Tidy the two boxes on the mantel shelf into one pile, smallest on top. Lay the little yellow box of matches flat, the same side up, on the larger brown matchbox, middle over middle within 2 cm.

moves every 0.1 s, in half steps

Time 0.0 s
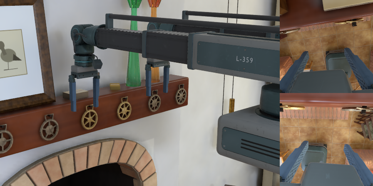C513 R520602682500600500573500568080e536539662 L455602622500600500573500568080e474539604

R502496499 L502496499500500500479
L513496510507504505500
L532494526516512513500
L544490537521516519500
L543486542524518519500
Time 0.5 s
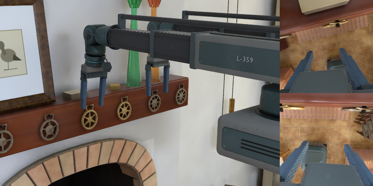C513 R520602682500600500573500568080e536539663 L462601629490599513579500561059e484539603

L540484548524518516500
L538482552524518516500
L536478556526520515500
L534474560524520514500
L531472565526520512500
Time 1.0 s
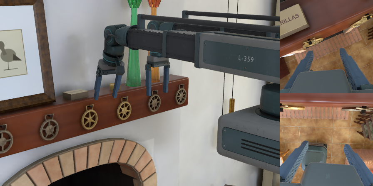C513 R520602682500600500573500568080e536539663 L471596644481591537589500546059e498539602

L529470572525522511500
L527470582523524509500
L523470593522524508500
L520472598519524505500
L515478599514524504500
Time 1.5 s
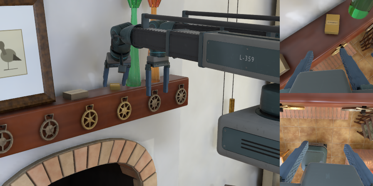C513 R520602682500600500573500568080e536539663 L477590667484581556596500527059e502539611

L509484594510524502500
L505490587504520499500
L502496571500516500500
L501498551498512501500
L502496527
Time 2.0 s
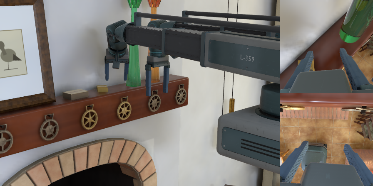C513 R520602682500600500573500568080e536539663 L477589689494579560600500510059e496539630

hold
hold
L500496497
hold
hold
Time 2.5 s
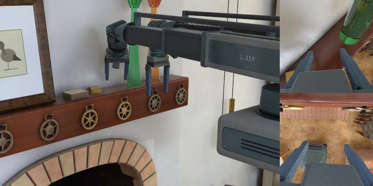C513 R520602682500600500573500568080e536539663 L477589690494579560600500510059e496539631

L492496478502498499500
L481494459502492499500
L462494448500488500500
L445496450500484500500
L439496458500484500500
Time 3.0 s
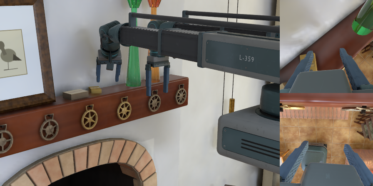C513 R520602682500600500573500568080e536539663 L468589679488579560598499520059e492539623

L439496465500486500500
L453494472500488500500
L469494479501492502500
L487494487501496502500
L496496495500498500500
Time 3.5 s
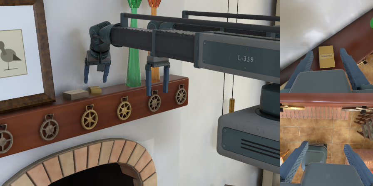C513 R520602682500600500573500568080e536539663 L458589674484579559596500527059e485539618

hold
L502496499
hold
hold
R502500499 L502500499
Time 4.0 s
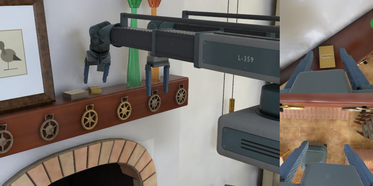C513 R520602682500600500573500568080e536539663 L458589674484579559596500527059e485539618

R502512499e498518501 L502512499e498518501
R502526499e498532501 L502526499e498532501
R500532497e500536500 L502532499e498536501
R500526497e500530500 L502524499e498530501
L502508496
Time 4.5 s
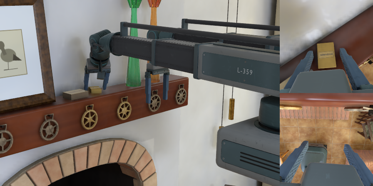C513 R520609682500600500573500568080e536546663 L458596674484579559596499527059e485546618

hold
hold
hold
R502496499 L500496500
hold
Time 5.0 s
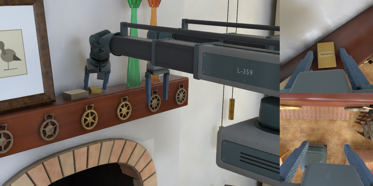C513 R520609682500600500573500568080e536546663 L458596674484579559596500527059e485546618

L502498499498500501500
L502498499498500501497
hold
hold
hold
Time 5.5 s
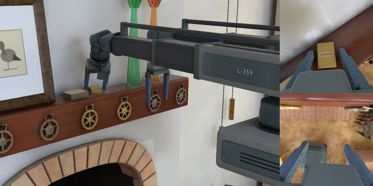C513 R520609682500600500573500568080e536546663 L458596674483579558596500527056e485546618

L502496499500500500497
hold
L502496499500500500497
hold
L502496496500500500497
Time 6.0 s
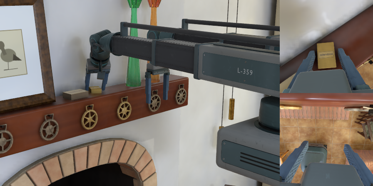C513 R520609682500600500573500568080e536546663 L458596674483580558596500527048e485546618

hold
L500496497500500500497
hold
L502496499500500500497
hold
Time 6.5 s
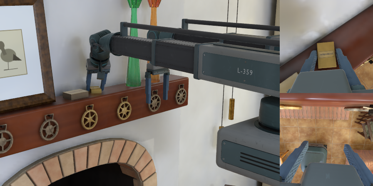C513 R520609682500600500573500568080e536546663 L458596674484580558596500527042e485546618

L502494499500500500497
hold
L502496499500500500497
hold
hold
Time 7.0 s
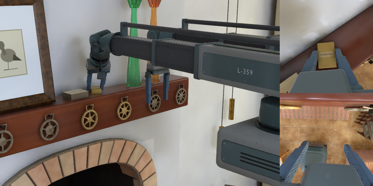C513 R520609682500600500573500568080e536546663 L458596674484580558596500527038e485546619

hold
R502494499 L500494497
R502486499e498490501 L500484497e500490500
R502472499e498478501 L502472499e500478500
R503466497e498470501 L503466497e501470502
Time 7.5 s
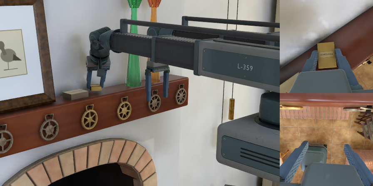C513 R520606682500600500573500568080e536543663 L458593674484580558596500527038e485543618

R503472497e498478501 L503472497e500478500
hold
hold
hold
R500496497
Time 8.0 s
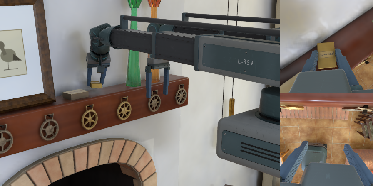C513 R520604682500600500573500568080e536541663 L458591674484580558596500527038e485541619

hold
L499490493504500502500
L497480481511500504500
L490474464515500503500
L478474445515500503500
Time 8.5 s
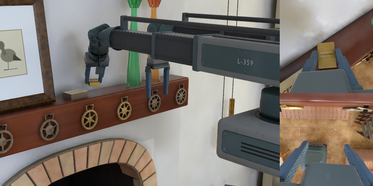C513 R520604682500600500573500568080e536541662 L457588669482575564596500527038e485541612

L467480436511500504500
L462488436
L463498443500500500500
L467506452493500498500
L471512462490500498500
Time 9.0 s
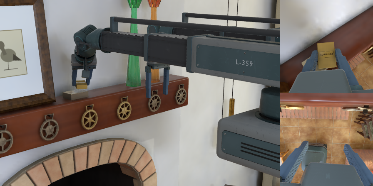C513 R520604682500600500573500568080e536541663 L448587654481574565596500527038e478541597

L478514474487500497500
R502496499 L484514484487498497500
L492510494490498498500
L499504498493500498500
hold
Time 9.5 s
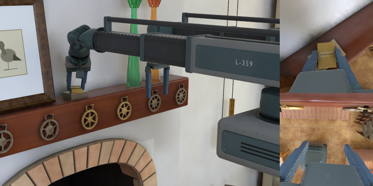C513 R520603682500600500573500568080e536541663 L444591651483580558596500528038e473541598

hold
hold
L502496499500500500515
hold
hold
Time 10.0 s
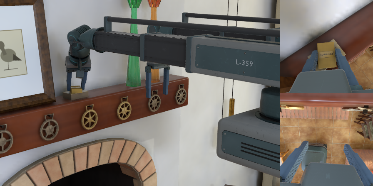C513 R520604682500600500573500568080e536541663 L444591651483580558596500528038e473541598

hold
hold
hold
L505490493504500502500
L510478478513500503500
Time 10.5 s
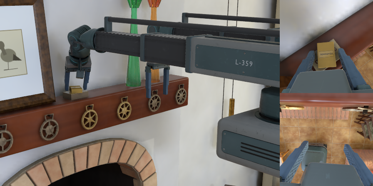C513 R520604682500600500573500568080e536541663 L444590650483578560596500528053e474541597

L521466459522500505527
L534458441524502506500
L542458429524500506500
L546466427519500505500
L539476441511500504500
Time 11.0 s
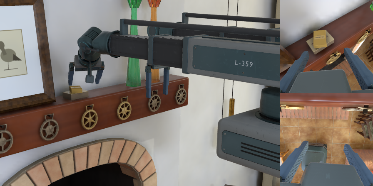C513 R520603682500600500573500568080e536541663 L454581633479565573596500528080e485541574

L520488471
L505494493
L501496502500500500500
hold
L503496497
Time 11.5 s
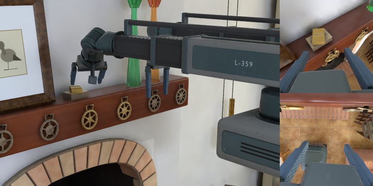C513 R520604682500600500573500568080e536541663 L455581632479564574596500528080e489541570

hold
hold
hold
L502496499
hold
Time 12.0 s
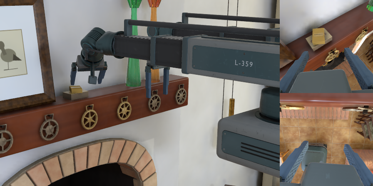C513 R520604682500600500573500568080e536541663 L455581632479564574596500528080e489541570

hold
hold
hold
hold
hold
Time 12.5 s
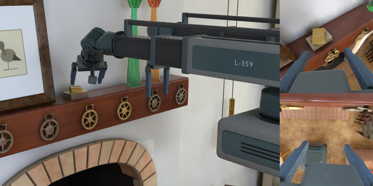C513 R520604682500600500573500568080e536541663 L455581632479564574596500528080e488541570

done
